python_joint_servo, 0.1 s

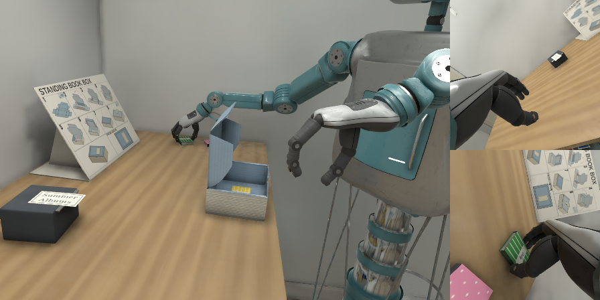R joints 1 51 27 60 50 -44 -42, 360 -755 18, -5 -40 -91, 99 -13 0, 50, tips 16 12 124, 21 78 125, 4 78 125. L joints 64 48 -53 117 43 -66 40, 546 161 255, 29 -12 -95, -88 34 -31, 42, tips 15 -18 124, 21 -76 125, 4 -75 126. Torso joints 366. Base. Camera 912 503 439, -49 -81 -32, -87 49 8
right.servo_j([0.019, 0.898, 0.472, 1.051, 0.877, -0.767, -0.731])
right.gripper.move(0.050)
right.move_thumb(0.016, 0.012, 0.124)
right.move_index(0.021, 0.078, 0.125)
right.move_middle(0.004, 0.078, 0.125)
left.servo_j([1.111, 0.831, -0.917, 2.042, 0.743, -1.160, 0.698])
left.gripper.move(0.042)
left.move_thumb(0.015, -0.018, 0.124)
left.move_index(0.021, -0.076, 0.125)
left.move_middle(0.004, -0.075, 0.126)
torso.move(0.366)
base.move(0.000, 0.000, 0.000)

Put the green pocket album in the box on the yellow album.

right.servo_j([0.004, 0.907, 0.485, 1.078, 0.874, -0.787, -0.713])
right.gripper.move(0.035)
right.move_thumb(0.016, 0.029, 0.122)
right.move_index(0.021, 0.067, 0.123)
right.move_middle(0.004, 0.071, 0.124)
left.servo_j([1.110, 0.831, -0.917, 2.043, 0.744, -1.159, 0.698])
